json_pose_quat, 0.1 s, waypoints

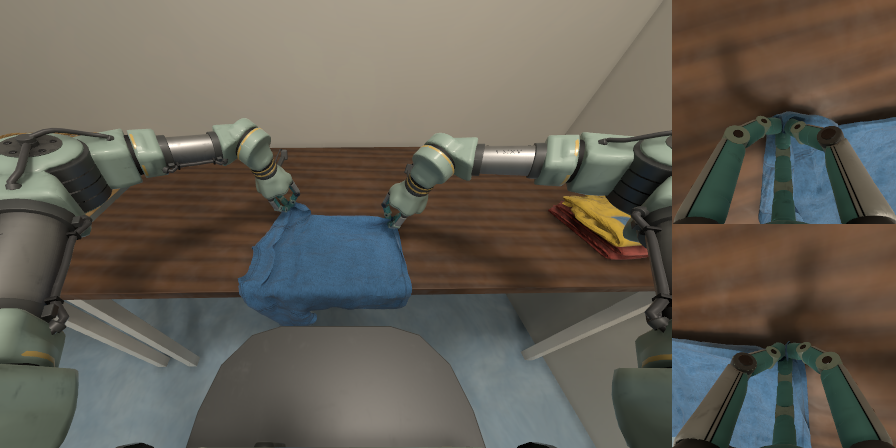R 566 -157 842, 27 18 -95, -58 -76 -31, 1, tips 0 -6 148, 7 6 148, -8 6 149. L 625 144 847, 28 -17 -95, 21 -95 23, 1, tips 0 8 147, 9 -5 146, -5 -5 147. Base. Head 0 45. Camera 108 0 1285, 70 0 -71, 0 -100 0
{"right": {"position": [0.566, -0.157, 0.842], "rotation": [0.129, -0.932, 0.322, -0.101], "gripper": 0.001, "thumb": [0.000, -0.006, 0.148], "index": [0.007, 0.006, 0.148], "middle": [-0.008, 0.006, 0.149]}, "left": {"position": [0.625, 0.144, 0.847], "rotation": [0.101, 0.979, 0.120, 0.128], "gripper": 0.001, "thumb": [0.000, 0.008, 0.147], "index": [0.009, -0.005, 0.146], "middle": [-0.005, -0.005, 0.147]}, "base": [0.000, 0.000, 0.000], "head": [-0.001, 0.785]}

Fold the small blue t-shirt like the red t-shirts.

{"right": {"position": [0.596, -0.176, 0.837], "rotation": [0.143, -0.927, 0.317, -0.140], "gripper": 0.052, "thumb": [0.000, 0.031, 0.121], "index": [-0.030, -0.018, 0.108], "middle": [0.032, -0.019, 0.107]}, "left": {"position": [0.650, 0.131, 0.840], "rotation": [0.105, 0.973, 0.116, 0.169], "gripper": 0.046, "thumb": [0.000, -0.024, 0.122], "index": [-0.027, 0.016, 0.111], "middle": [0.032, 0.019, 0.107]}}
